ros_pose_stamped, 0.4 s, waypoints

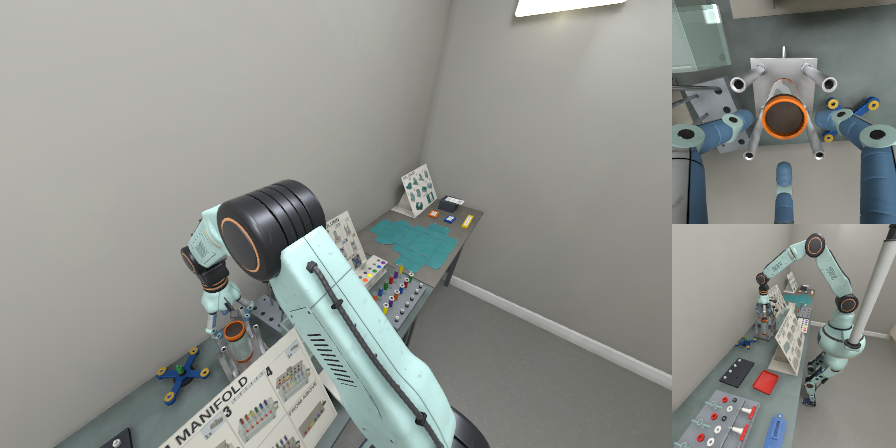R 536 46 210, 0 0 -100, 55 83 0, 70, tips 0 -43 146, 37 22 146, -37 22 146. Base. Camera 29 143 804, 57 -63 -53, -74 -67 0
pose: {position: {x: 0.5364, y: 0.0455, z: 0.2097}, orientation: {x: 0.289, y: 0.957, z: 0.001, w: 0.000}}
gripper: {position: 0.0698}
thumb: {thumb_x: 0.0000, thumb_y: -0.0429, thumb_z: 0.1463}
index: {index_x: 0.0367, index_y: 0.0218, index_z: 0.1462}
middle: {middle_x: -0.0373, middle_y: 0.0217, middle_z: 0.1464}
base: {forward: 0.0000, left: 0.0000, turn_left: 0.000}

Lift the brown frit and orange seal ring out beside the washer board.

pose: {position: {x: 0.5396, y: 0.0466, z: 0.1588}, orientation: {x: 0.289, y: 0.957, z: -0.001, w: 0.000}}
gripper: {position: 0.0699}
thumb: {thumb_x: 0.0000, thumb_y: -0.0430, thumb_z: 0.1462}
index: {index_x: 0.0368, index_y: 0.0220, index_z: 0.1461}
middle: {middle_x: -0.0373, middle_y: 0.0219, middle_z: 0.1463}
base: {forward: -0.0001, left: 0.0000, turn_left: 0.000}
